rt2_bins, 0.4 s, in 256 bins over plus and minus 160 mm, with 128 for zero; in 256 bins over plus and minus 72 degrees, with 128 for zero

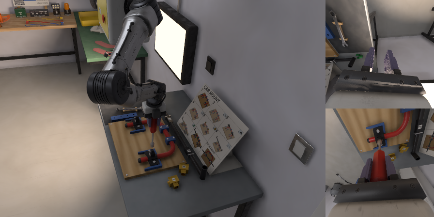R 52 -333 257, 0 0 -100, 100 -6 0, 29. L 62 321 207, 0 -1 -100, 26 96 -1, 28. Base. Camera -266 -1189 993, 31 75 -58, 94 -35 6

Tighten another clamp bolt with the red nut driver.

0 127 137 128 128 128 203 255 128 128 128 128 128 128 180 128 128 128
